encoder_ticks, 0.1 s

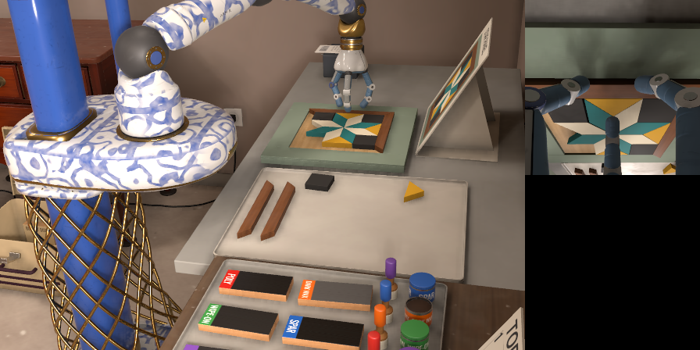R joints -58 71 -6 48 0 70 86, 418 477 853, 1 -18 -98, 87 -49 9, 56, tips 0 -36 146, 31 17 147, -32 18 146. Torso joints 586. Base. Camera 718 -1303 1594, -27 84 -46, 96 27 -7
1388,2855,1980,2589,2043,2844,3024,56,0,-36,146,31,17,147,-32,18,146,586,0,0,2048

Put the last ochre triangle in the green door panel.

1401,2814,1982,2644,2042,2827,3003,48,0,-33,146,27,16,147,-28,16,146,586,0,0,2048
